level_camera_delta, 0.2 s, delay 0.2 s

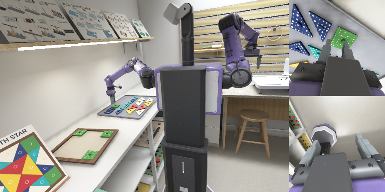R 709 241 1119, 0 100 0, 92 0 -40, 94. L -347 498 1409, 0 100 0, 7 0 100, 32. Base. Camera 564, -3 32 95, 99 11 0

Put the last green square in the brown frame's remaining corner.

R500500500 L508507521501500500500 B500500500
